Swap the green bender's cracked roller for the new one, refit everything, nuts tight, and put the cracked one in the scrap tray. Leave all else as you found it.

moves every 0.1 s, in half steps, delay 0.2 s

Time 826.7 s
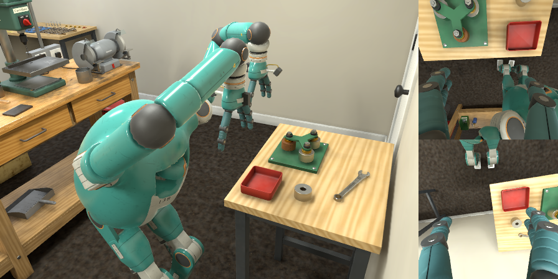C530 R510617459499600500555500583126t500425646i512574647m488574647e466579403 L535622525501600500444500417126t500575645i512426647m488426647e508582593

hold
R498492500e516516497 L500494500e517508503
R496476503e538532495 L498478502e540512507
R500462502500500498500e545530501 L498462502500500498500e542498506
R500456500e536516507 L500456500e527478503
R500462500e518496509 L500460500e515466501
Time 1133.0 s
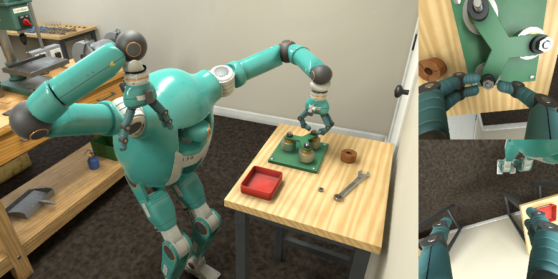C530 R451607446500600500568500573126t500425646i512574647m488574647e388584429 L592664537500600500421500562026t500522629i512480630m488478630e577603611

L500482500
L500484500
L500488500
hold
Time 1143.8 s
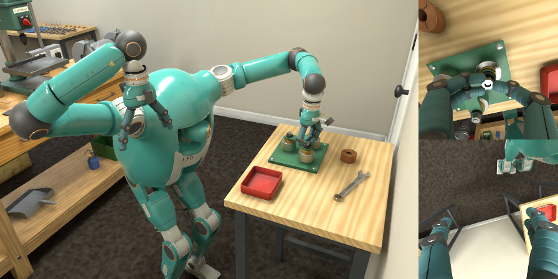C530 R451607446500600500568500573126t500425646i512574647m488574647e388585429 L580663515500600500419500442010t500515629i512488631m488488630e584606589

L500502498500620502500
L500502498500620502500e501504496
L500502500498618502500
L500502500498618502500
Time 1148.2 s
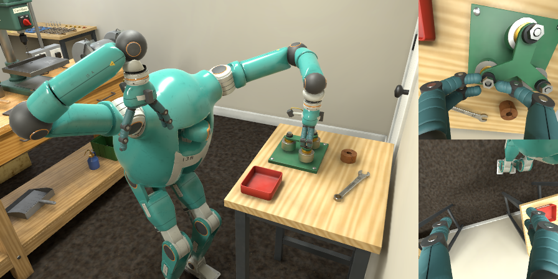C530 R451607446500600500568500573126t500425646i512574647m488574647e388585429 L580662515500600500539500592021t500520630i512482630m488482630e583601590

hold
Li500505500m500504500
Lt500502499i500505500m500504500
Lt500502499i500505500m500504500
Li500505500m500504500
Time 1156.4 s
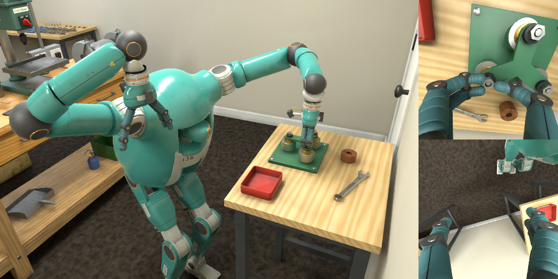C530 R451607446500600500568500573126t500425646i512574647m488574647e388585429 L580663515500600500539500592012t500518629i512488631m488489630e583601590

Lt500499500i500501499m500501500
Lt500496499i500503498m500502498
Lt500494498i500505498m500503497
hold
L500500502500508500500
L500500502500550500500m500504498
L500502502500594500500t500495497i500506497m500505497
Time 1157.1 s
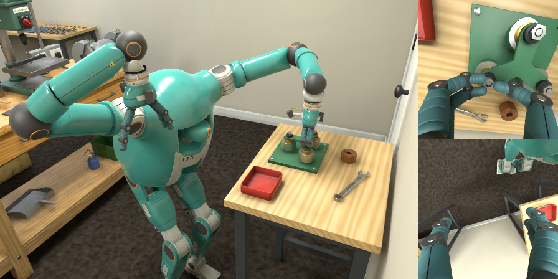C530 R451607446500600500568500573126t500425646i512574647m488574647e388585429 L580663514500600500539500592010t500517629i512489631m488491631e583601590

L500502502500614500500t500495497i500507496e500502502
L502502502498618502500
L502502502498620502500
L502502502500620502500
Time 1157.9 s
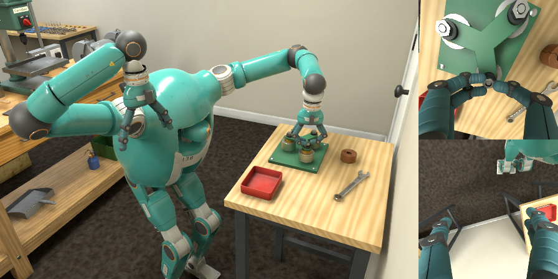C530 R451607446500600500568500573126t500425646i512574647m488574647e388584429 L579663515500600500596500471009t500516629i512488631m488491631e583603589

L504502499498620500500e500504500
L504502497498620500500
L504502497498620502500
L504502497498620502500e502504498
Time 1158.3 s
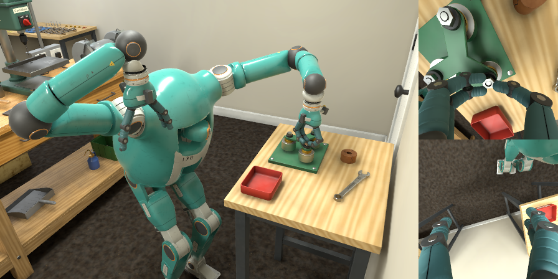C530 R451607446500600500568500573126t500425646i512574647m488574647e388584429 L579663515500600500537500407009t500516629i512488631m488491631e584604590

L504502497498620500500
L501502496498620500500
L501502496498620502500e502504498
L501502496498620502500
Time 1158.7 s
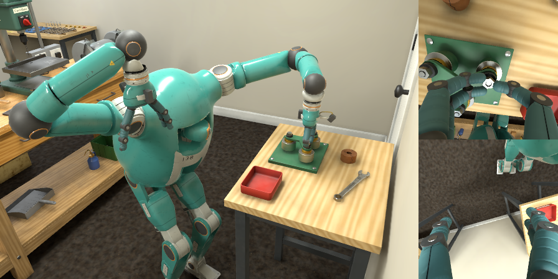C530 R451607447500600500568500573126t500425646i512574647m488574647e388584429 L580663515500600500451500413009t500516629i512488631m488491631e584605590

L501502496498620502500
L499502496500620502500
L499502496500620502500e502502498
L497502496498620502500
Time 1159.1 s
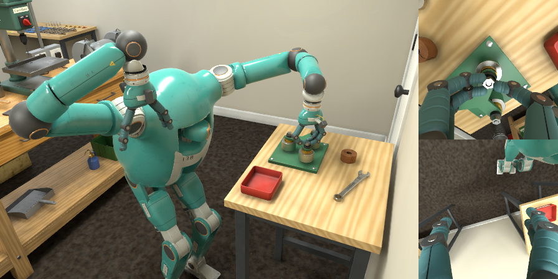C530 R451607446500600500568500573126t500425646i512574647m488574647e388584429 L580663515500600500402500483009t500516629i512488631m488491631e584607590

L497502496498620502500
L498502498498620502500
L498502498500620502500e500500502
L498502498500612502500
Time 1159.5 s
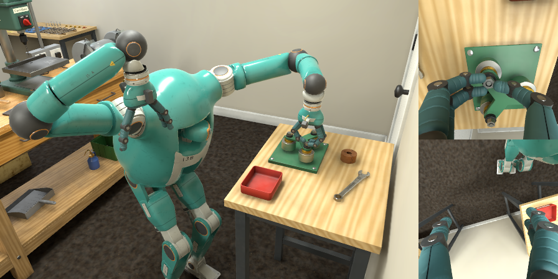C530 R451607446500600500568500573126t500425646i512574647m488574647e388585429 L580663515500600500424500565009t500516629i512488631m488491630e584608590

L498500500500570502500
L498500500500526500500
hold
L498500500500500500500
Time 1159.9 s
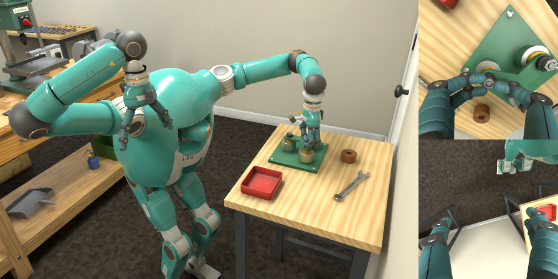C530 R451607446499600500568500573126t500425646i512574647m488574647e387584429 L580663515500600500489500599009t500516629i512488631m488491630e584608589

Lt500496499i500506498m500504498
L498500500500496500500t500499499i500502499m500501499
L498500500500484500500t500501500i500499500m500499500
L498502500500444500500t500502500i500498500m500498500
L498502500500404500500t500504500i500496500m500496500
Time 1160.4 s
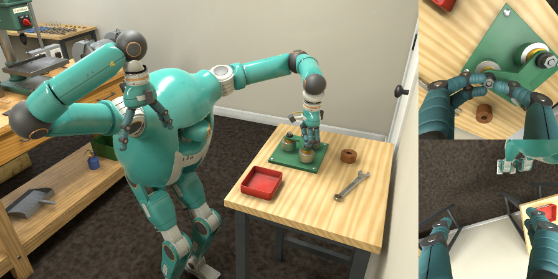C530 R451607446500600500568500573126t500425646i512574647m488574647e387584429 L580663515500600500490500600009t500516629i512488631m488491631e584608589

L500500500500386498500t500505500i500495500m500496500
L500500500502382498500i500494499m500492499
L500500500502382498500t500500501m500492499e499490496
L500500498500382498500i500498500m500495500
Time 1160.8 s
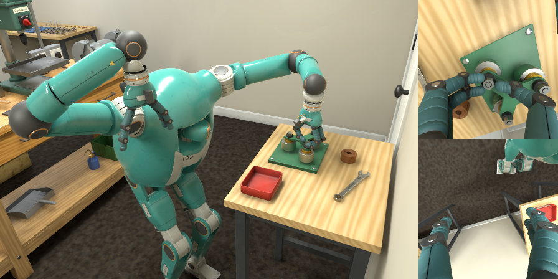C530 R451607446500600500568500573126t500425646i512574647m488574647e387584429 L580663515500600500436500576017t500520629i512485631m488487631e584608590

L500498500500380498500t500498500m500499500
L500498500500380498500
L502500500502382498500m500501500e500490498
L502500500502382500500
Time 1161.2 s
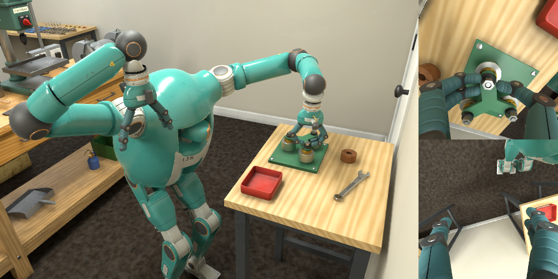C530 R451607446500600500568500573126t500425646i512574647m488574647e388585429 L580663515500600500400500498022t500520630i512481631m488481630e584607590

L500500500500382498500
L500502500500382498500
L500500500500382498500
L500500500502382500500e500492498
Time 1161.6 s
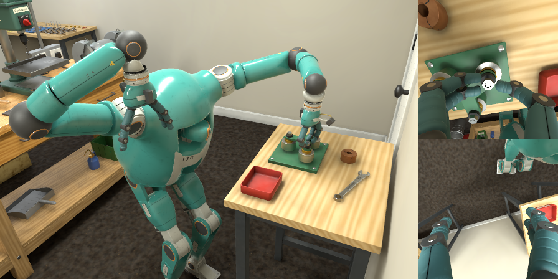C530 R451607446500600500568500573126t500425646i512574647m488574647e388584429 L580663514500600500438500422021t500520629i512481631m488482630e584606590

L500500500502382500500
L500500500502382498500
Re500502500 L500502500502382498500e498492500
L500500500500382498500
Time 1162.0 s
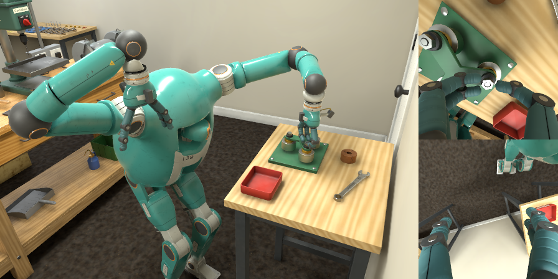C530 R451607446500600500568500573126t500425646i512574647m488574647e387584429 L580663514500600500521500402021t500520629i512482631m488482630e584604590

L500498500500382498500
L500500500502382498500
L500500500502382498500
L500500500500382498500e496488501
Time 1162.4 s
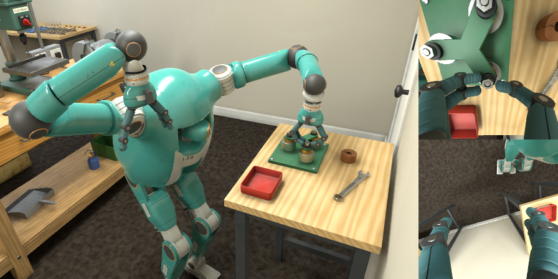C530 R451607446500600500568500573126t500425646i512574647m488574647e387584429 L580663515500600500589500454021t500520629i512482631m488482630e583603590

L500500500500382500500
L500500502500382500500
L500498500500382498500
L500500500502390498500
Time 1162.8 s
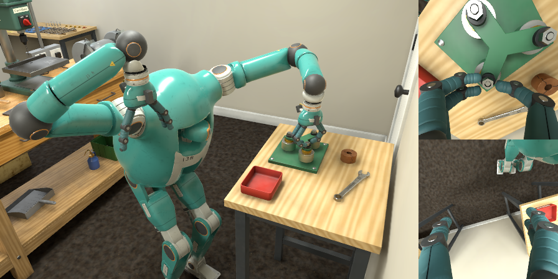C530 R451607446499600500568500573126t500425646i512574647m488574647e388585429 L580663515500600500592500540021t500520629i512482631m488482630e583602590

L500500500502430500500
L500500500500474500500
hold
hold
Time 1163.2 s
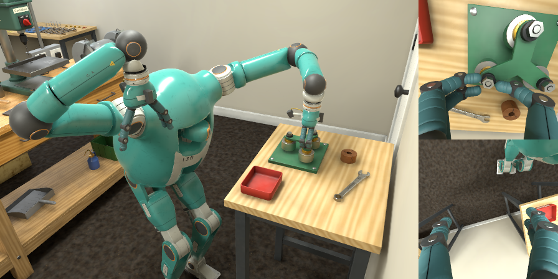C530 R451607446500600500568500573126t500425646i512574647m488574647e388585429 L580663515500600500541500591021t500520629i512482631m488482630e583601589

Lt500496501i500504500m500504501
Li500505500
Lt500496500i500505500m500505500
Lt500501500i500505500m500505500
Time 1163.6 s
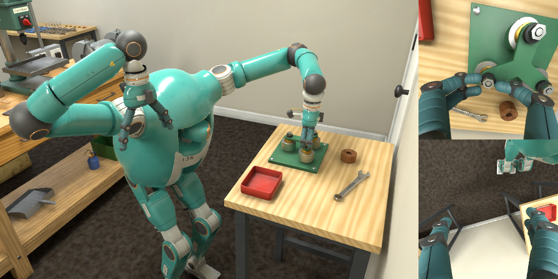C530 R451607446500600500568500573126t500425646i512574647m488574647e388585429 L580663515500600500539500592018t500518630i512483631m488483631e583601590

Li500505500m500505500
Li500505500m500505500
Li500505500m500505500
Lt500498499i500501499m500501499
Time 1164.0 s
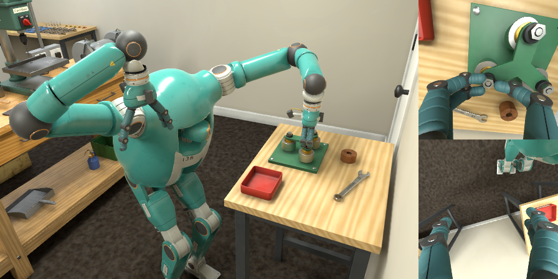C530 R451607446500600500568500573126t500425646i512574647m488574647e388585429 L580663515500600500540500592012t500518630i512489631m488489631e583601590

Lt500495498i500502498m500502498
Lt500493497i500504497m500504497
L500500502500508500500t500493497i500505497
L500500500500550500500t500493497i500507496m500506497e500498498
L500500500500594502500
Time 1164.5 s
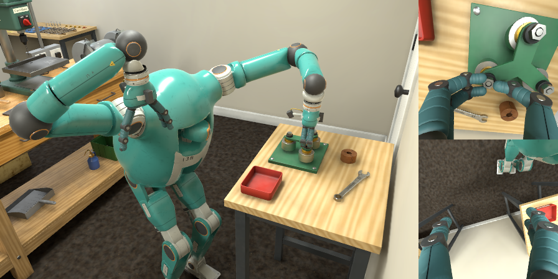C530 R451607446500600500568500573126t500425646i512574647m488574647e388585429 L580663515500600500540500592009t500516629i512489631m488490630e583601590

L500500500498614502500i500508496
L500500500498618502500
L502502500500618502500e500500500
L502502500500618500500
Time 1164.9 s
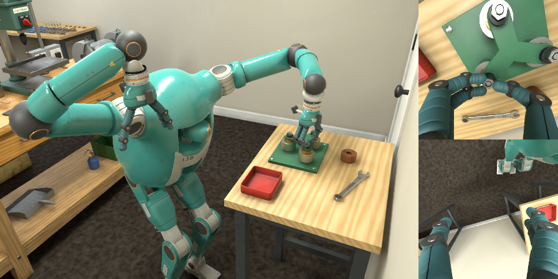C530 R451607446500600500568500573126t500425646i512574647m488574647e388584429 L580663515500600500589500546008t500515629i512489631m488490630e583602590

L502502500498620500500
L502502500498620502500
L502502500500618502500
L502502500500618500500e500500498
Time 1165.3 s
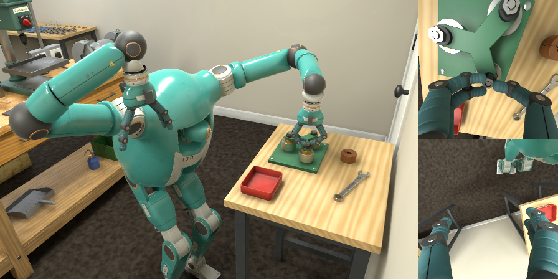C530 R451607446500600500568500573126t500425646i512574647m488574647e388585429 L580663515500600500591500459008t500515629i512489631m488490631e583603590

L502502500498620502500
L504502497498620502500
L504502497498618502500
L502502498498618500500
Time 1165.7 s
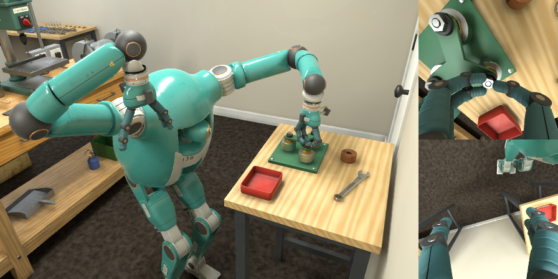C530 R451607446500600500568500573126t500425646i512574647m488574647e388585429 L580663515500600500526500403008t500515629i512489631m488490631e584604590

L502502498498620500500e502502498
L502502498500620502500
L502502498500618502500
L502502498498618502500
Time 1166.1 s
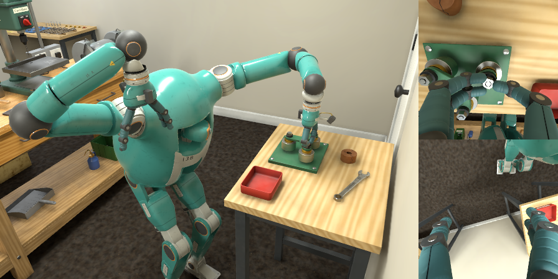C530 R451607446500600500568500573126t500425646i512574647m488574647e388584429 L580663515500600500441500419008t500515629i512489631m488490631e584605590

L501502496498620502500e502502498
L499502496498620502500
L500502498498618502500
L500502498498620502500
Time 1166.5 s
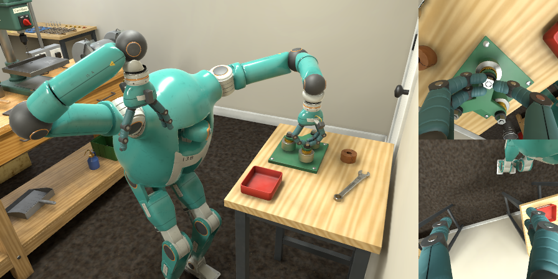C530 R451607447499600500568500573126t500425646i512574647m488574647e388585429 L580663515500600500400500494008t500516629i512490631m488491631e584607590

L500502498500620502500e501504496
L498502498500620502500
L498502498500618502500
L498502500498610502500
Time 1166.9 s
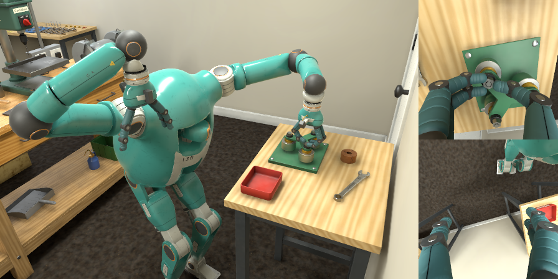C530 R451607446500600500568500573126t500425646i512574647m488574647e388585429 L580663515500600500433500574008t500516629i512490631m488491631e584608590

L498502500498570502500e500500500
L498502500500526500500
hold
Li500508495m500505498
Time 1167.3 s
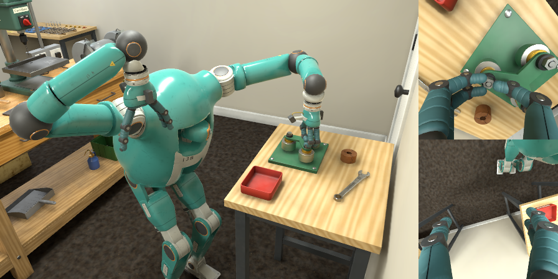C530 R451607446499600500568500573126t500425646i512574647m488574647e388585429 L580663515500600500490500600008t500516629i512490631m488491630e585609590

Lt500495498i500506497m500504499
L498500500500496500500t500498499i500502499m500501499
L500502500500484500500t500501500i500499500m500499500
L500502500500446500500t500502500i500498500m500498500
L500500500502404500500t500504500i500496500m500496500
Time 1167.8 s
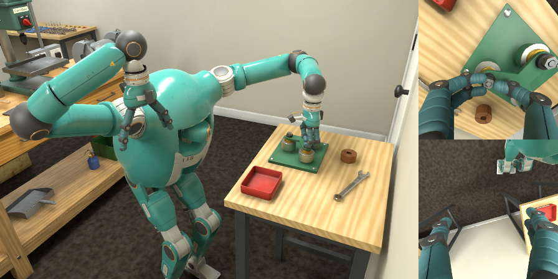C530 R451607446500600500568500573126t500425646i512574647m488574647e388585429 L580663515500600500488500599009t500516630i512490631m488490631e584609590

L500500500502386498500t500505500i500495500m500495500
L500500498502382498500i500492500m500493500e498488502
L500500498500382498500t500501500i500494500
L500498500500382498500t500499500i500497500
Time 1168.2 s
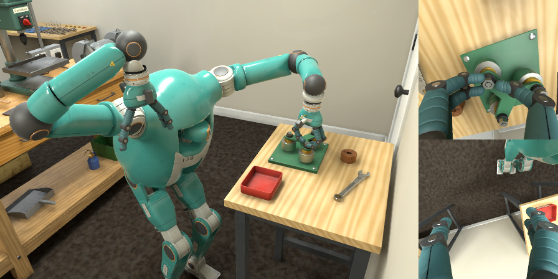C530 R451607446499600500568500573126t500425646i512574647m488574647e388585429 L580664515500600500428500569017t500520630i512485631m488486631e585609589

L500502502502382498500
L502500500500380498500i500500499
L500500498500382498500e500492498
L500500500500382500500
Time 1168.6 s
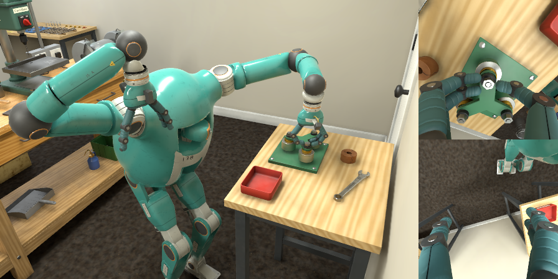C530 R451607446499600500568500573126t500425646i512574647m488574647e388584429 L580663515500600500401500487022t500520630i512481631m488482631e584607589

L500500500500382500500
L502500500502382498500
L500500500502382498500e500492498
L500500500502382498500
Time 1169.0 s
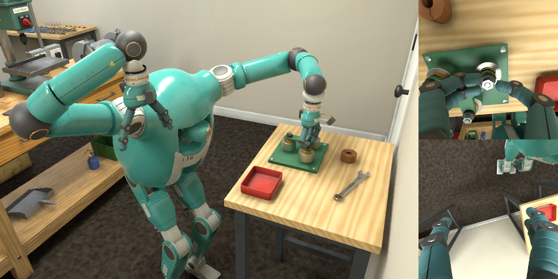C530 R451607446500600500568500573126t500425646i512574647m488574647e388585429 L580664514500600500447499415021t500520630i512481630m488482631e584606590

L500500502500382498500
L500500500500382498500e500494500
L500500500500382500500
L500500500500382500500
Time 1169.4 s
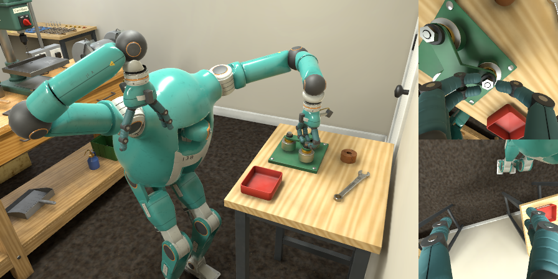C530 R451607446500600500568500573126t500425646i512574647m488574647e387584429 L580664515500600500532500405021t500520630i512481630m488482631e584605590

Re500502500 L500502502502380500500e498492498
L500498500502382498500
L500498500502382498500
L500500500500382498500
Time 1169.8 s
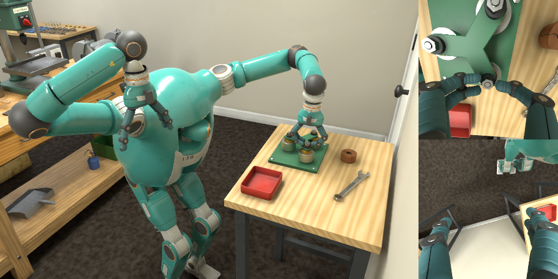C530 R451607446499600500568500573126t500425646i512574647m488574647e387584430 L580664515500600500594500465021t500520630i512481630m488482631e583603590

L500502500500382500500
L500500500502382500500e498492498
L500500500502382498500
L500498500500390498500
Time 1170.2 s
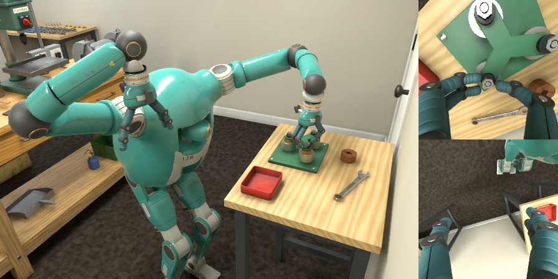C530 R451607446500600500568500573126t500425646i512574647m488574647e387584429 L580664515500600500587500550021t500520630i512481630m488482631e583603590

L500498500500430500500
L500500500500474500500
hold
hold
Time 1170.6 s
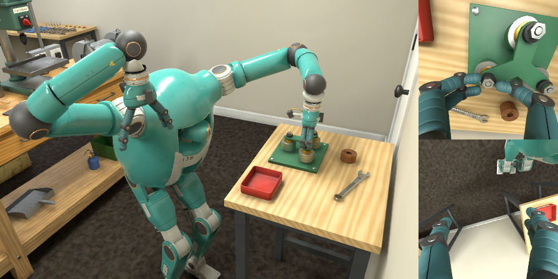C530 R451607446500600500568500573126t500425646i512574647m488574647e388584429 L580663515500600500540500592021t500520630i512481630m488482631e583602590

Lt500496500i500504500m500504500
Lt500495500i500505500m500505500
Lm500505500
Lt500501500i500505500m500505500
Li500505500m500505500
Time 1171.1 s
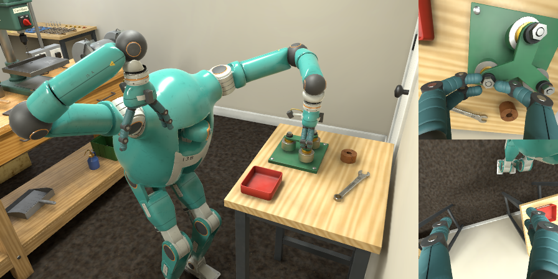C530 R451607446500600500568500573126t500425646i512574647m488574647e388584429 L580663515500600500539500592016t500517630i512484630m488484631e583602590

Li500505500m500505500
Li500500501m500505500
Li500499500m500505500
Lt500498499i500501499m500501499
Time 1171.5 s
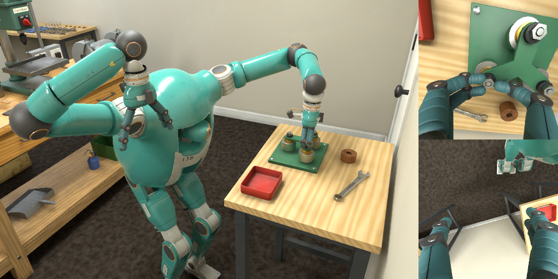C530 R451607446500600500568500573126t500425646i512574647m488574647e388584429 L580663515500600500539500592012t500518630i512488631m488490631e583602590

Lt500495498i500504498m500503498
Lt500492496i500507497m500505496
Li500506497
L498500502500508500500t500493497i500507497m500506496
L500500502500546500500e498494502
L500502502500590502500
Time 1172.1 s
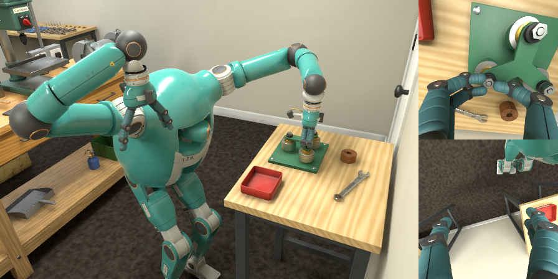C530 R451607446500600500568500573126t500425646i512574647m488574647e388585429 L580663514500600500540500592009t500516629i512488631m488491631e583602590

L500502502500610502500t500493496i500508496m500507496
L500502502500614502500t500492496i500510495m500508496
L500502502498614502500
L502502502498614500500e500504500
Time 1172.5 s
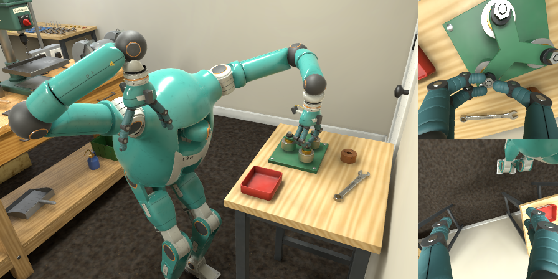C530 R451607446500600500568500573126t500425646i512574647m488574647e388584429 L580663514500600500587500549009t500516629i512488631m488491631e583602589

L502502502500614500500
L502502502500614500500
L504502501500614502500
L504502501498614502500e500502500
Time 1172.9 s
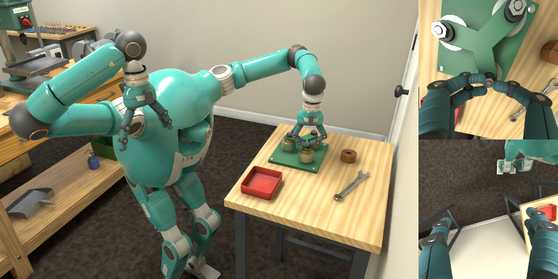C530 R450607446500600500568500573126t500425646i512574647m488574647e388585429 L579663514500600500594500466009t500516629i512488631m488491631e583603589

L504502499498614502500
L504502499498614500500
L504502499498614500500
L504502497500614500500e502504498
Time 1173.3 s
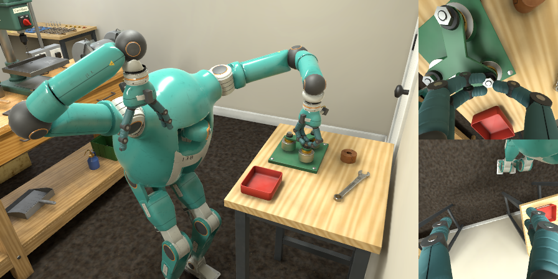C530 R451607446500600500568500573126t500425646i512574647m488574647e388584429 L579663515500600500537500407009t500516629i512488631m488491631e584604590

L504502497500614500500
L504502497498614502500
L503502495498614502500e502502500
L503500495498614502500i500511493m500505496
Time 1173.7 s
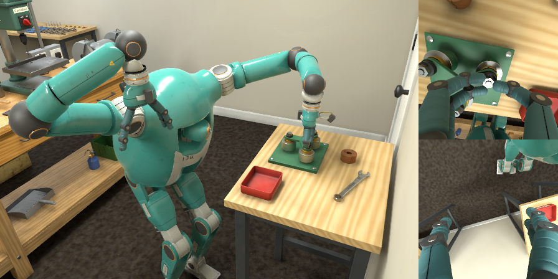C530 R451607447500600500568500573126t500425646i512574647m488574647e388584429 L579663515500600500455500411008t500516629i512488631m488492631e584605590

L501500494498614502500
L501500496498614502500
L503502495498616500500i500512493m500503498e501504496
L501502496498608500500m500500501
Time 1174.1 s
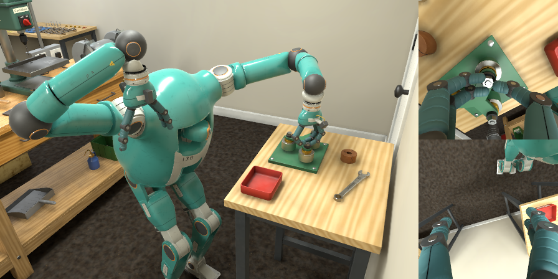C530 R451607446500600500568500573126t500425646i512574647m488574647e388585429 L579663515500600500403500475007t500515629i512488631m488495629e584606590

L501500494498568502500
L499500494500526502500t500492496i500513492m500496503
hold
hold
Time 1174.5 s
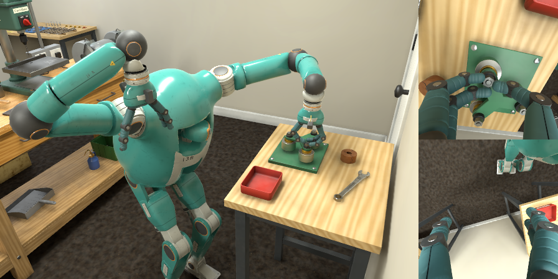C530 R451607447500600500568500573126t500425646i512574647m488574647e388585429 L580663515500600500406500535005t500515629i512487632m488499628e584607590

L497502494498530500500
L497502494498558500500i500514491m500496503
L497502494500570502500
L499502494500566502500e501502496
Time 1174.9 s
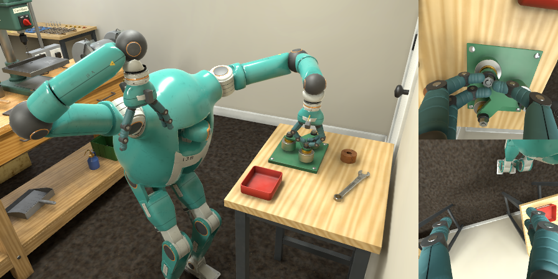C530 R451607447500600500568500573126t500425646i512574647m488574647e388585429 L580663515500600500413500549005t500515629i512486632m488498628e584608590

L499502494498542500500m500495504
hold
L499502494500504500500
Li500515490m500494504
